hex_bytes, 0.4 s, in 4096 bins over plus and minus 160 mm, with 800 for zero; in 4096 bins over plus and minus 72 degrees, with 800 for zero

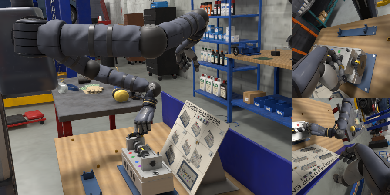R 161 218 1347, 32 92 23, -66 4 75, 44, tips 15 17 124, 21 76 126, 4 76 125, -12 77 122, -27 78 110. L -48 528 1446, 0 100 0, 45 0 89, 1, tips 18 -34 106, 18 -58 109, 6 -44 63, -9 -40 57, -21 -41 52. Base. Camera 1452, -1 23 97, 100 5 0

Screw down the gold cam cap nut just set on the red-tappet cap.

8008008008008008008A280080080080080080080080080080080080080080080080D7F07FE8017FAA68FFF8008008008008008008007F37F97FD7DC7EA7FA7F27F1800800800
